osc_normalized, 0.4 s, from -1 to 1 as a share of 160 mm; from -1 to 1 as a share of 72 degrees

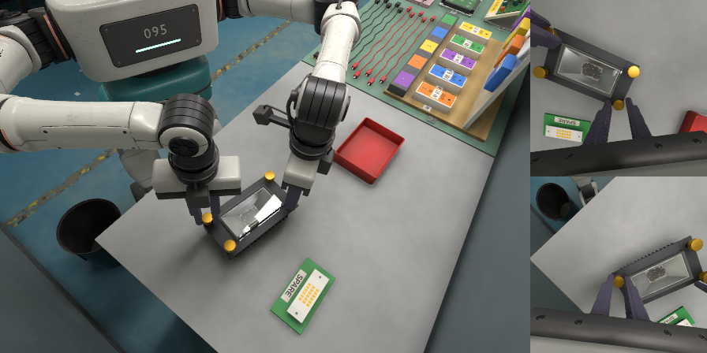R 509 -72 76, 0 0 -100, 44 90 0, 21. L 555 101 77, 0 0 -100, -65 76 0, 30. Base. Camera 763 -142 613, -43 34 -84, 53 85 7

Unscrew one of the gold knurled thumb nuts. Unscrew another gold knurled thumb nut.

[0.001, 0.000, 0.002, 0.000, 0.001, 0.688, 0.52, 0.002, -0.001, 0.000, -0.002, 0.000, -0.689, 1.00, 0.000, 0.000, 0.000]
